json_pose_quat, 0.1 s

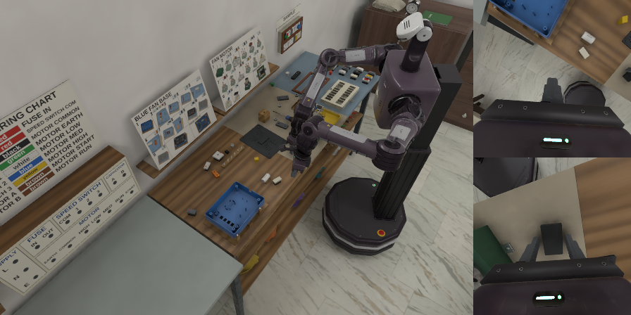R 497 27 18, 0 0 -100, 67 74 0, 53. L 512 375 237, 20 6 -98, -7 -99 -8, 0. Base. Camera 562 1321 1440, 14 -64 -76, -99 -14 -6
{"right": {"position": [0.497, 0.027, 0.018], "rotation": [0.001, -0.358, -0.934, 0.000], "gripper": 0.053}, "left": {"position": [0.512, 0.375, 0.237], "rotation": [0.036, -0.994, 0.041, -0.097], "gripper": 0.000}, "base": [0.000, 0.000, 0.000]}

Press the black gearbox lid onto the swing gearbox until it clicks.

{"right": {"position": [0.497, 0.026, 0.018], "gripper": 0.013}}
